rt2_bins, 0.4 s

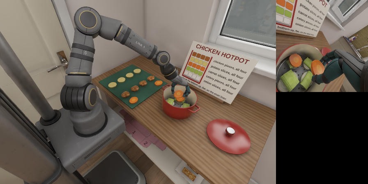R 471 -179 131, -1 0 -100, 47 -88 -1, 42, tips 13 11 105, 18 66 105, 3 65 105. Base. Camera -33 -431 625, 49 56 -67, 72 -69 -4

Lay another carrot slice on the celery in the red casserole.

0 128 128 127 128 128 128 168 127 128 127 128 128 128 128 127 128 128 128 128
